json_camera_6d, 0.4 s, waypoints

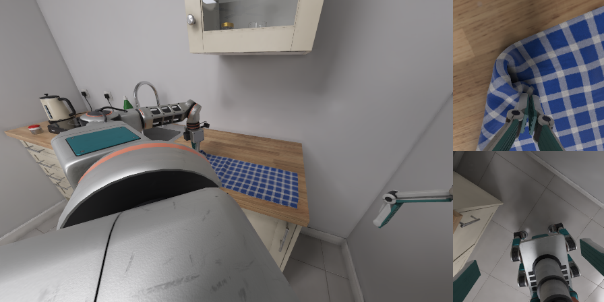R 316 171 219, 0 86 51, 41 47 -78, 144. L -162 39 831, 0 86 51, 60 41 -69, 2. Camera 1391, 0 -86 -51
{"right": {"position": [0.316, 0.171, 0.219], "rotation": [0.912, -0.210, 0.353, 0.411, 0.468, -0.782], "gripper": 0.144}, "left": {"position": [-0.162, 0.039, 0.831], "rotation": [0.799, -0.304, 0.519, 0.601, 0.408, -0.687], "gripper": 0.002}}

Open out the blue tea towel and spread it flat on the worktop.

{"right": {"position": [0.316, 0.171, 0.219], "rotation": [0.912, -0.210, 0.353, 0.411, 0.468, -0.782], "gripper": 0.144}, "left": {"position": [-0.169, 0.016, 0.827], "rotation": [0.799, -0.304, 0.518, 0.601, 0.410, -0.686], "gripper": 0.000}}
